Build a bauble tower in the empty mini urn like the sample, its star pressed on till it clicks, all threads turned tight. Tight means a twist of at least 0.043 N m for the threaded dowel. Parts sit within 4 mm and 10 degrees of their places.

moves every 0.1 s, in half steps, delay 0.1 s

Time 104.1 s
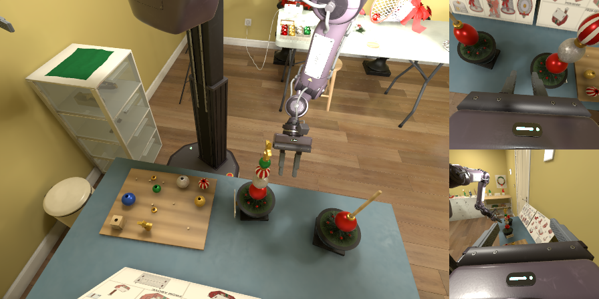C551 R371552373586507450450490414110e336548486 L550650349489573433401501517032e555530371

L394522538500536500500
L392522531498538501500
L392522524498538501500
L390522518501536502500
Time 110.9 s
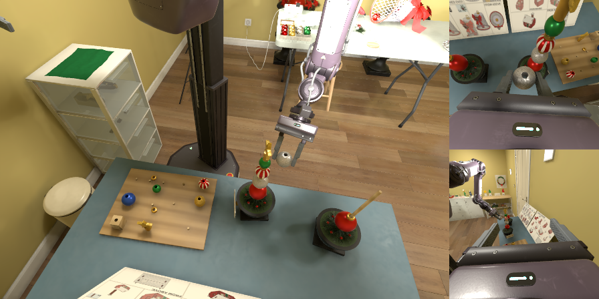C551 R371552372586507450450490414110e336548486 L548633348472573438409500542047e556511376

L566434437500464500500
L564434439499464498500
L566434437499464498500
L566436437500464500500
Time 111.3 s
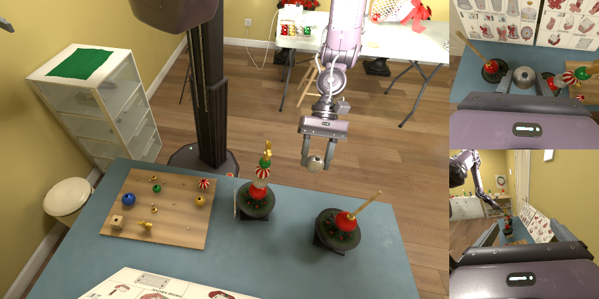C551 R371552372586507450450490414110e336548486 L563619334490573433401500515047e552496383

L569438438500464500500
L570444440500466500500
L573464447500472500500
L572486456499478498500
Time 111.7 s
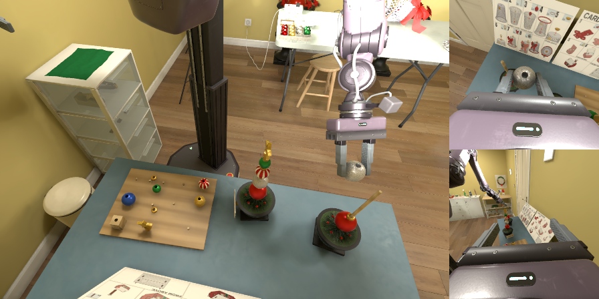C551 R371552372586507450450490414110e336548486 L579606319508573433401500489047e548487387

L558500471499486498500
L540504483
L519502496500498500500
hold
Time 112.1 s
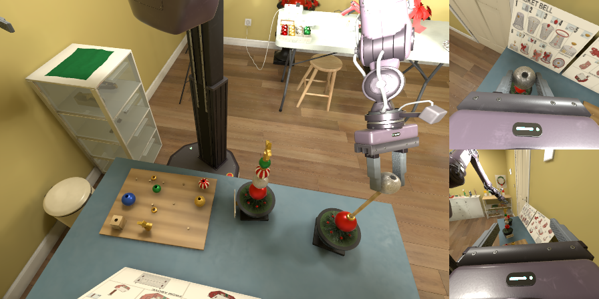C551 R371552372586507450450490414110e336548486 L591605311515573434403500478047e550490385

hold
hold
hold
L501498502
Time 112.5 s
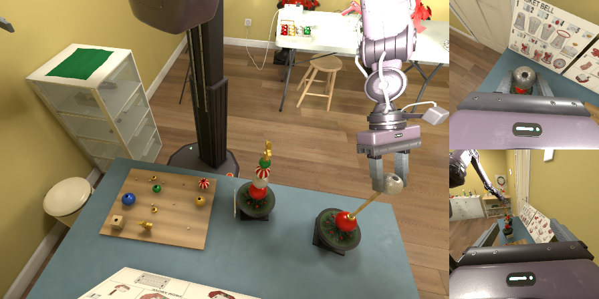C551 R371553373586507450450490414110e336548486 L592605311516573434403500477047e550490385

L501504502
L501512504
L501518504
L500522503
